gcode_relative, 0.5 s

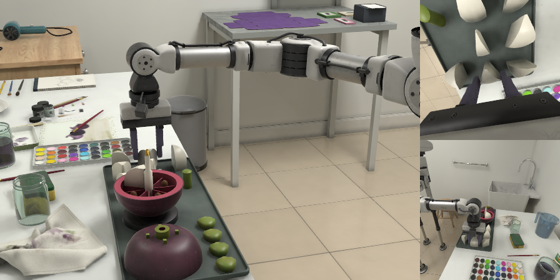R 816 -222 41, 0 0 -100, 97 22 0, 45. Camera 694 1032 568, -2 -93 -37, -100 2 -1

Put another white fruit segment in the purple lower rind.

G91 G1 X-1.6 Y10.2 Z70.0 A-0.1 B0.5 C-13.6 S40.5
